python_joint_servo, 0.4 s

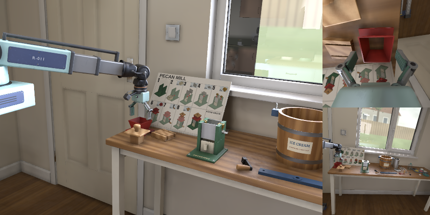R joints 37 80 94 94 0 -80 -25, 561 -384 78, -1 -1 -100, 20 98 -1, 96. Torso joints 688. Base. Camera -742 -1102 540, 87 41 -26, 43 -90 3
arm.servo_j([0.641, 1.397, 0.094, 0.094, -0.008, -1.398, -0.435])
arm.gripper.move(0.096)
torso.move(0.688)
base.move(0.000, 0.000, 0.000)

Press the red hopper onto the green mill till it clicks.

arm.servo_j([0.643, 1.364, 0.098, 0.098, 0.002, -1.368, -0.430])
